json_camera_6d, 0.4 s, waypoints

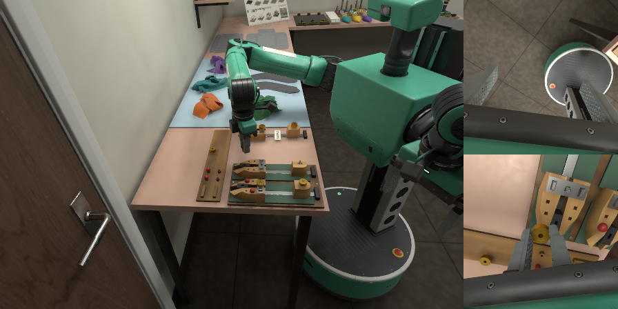R 46 -26 929, 7 78 63, 31 58 -75, 22. L 354 101 526, 7 77 63, -37 -56 74, 110. Base. Camera 1492, -7 -78 -63
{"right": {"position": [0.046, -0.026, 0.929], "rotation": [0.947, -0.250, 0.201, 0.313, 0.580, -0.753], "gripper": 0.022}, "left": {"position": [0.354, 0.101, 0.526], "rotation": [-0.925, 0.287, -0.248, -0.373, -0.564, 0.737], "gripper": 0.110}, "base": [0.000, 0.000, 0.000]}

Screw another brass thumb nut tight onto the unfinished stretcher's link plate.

{"right": {"position": [0.074, -0.016, 0.917], "rotation": [0.657, -0.512, 0.553, 0.750, 0.375, -0.545], "gripper": 0.000}, "left": {"position": [0.354, 0.101, 0.526], "rotation": [-0.925, 0.286, -0.249, -0.372, -0.563, 0.738], "gripper": 0.110}, "base": [0.000, 0.000, 0.000]}
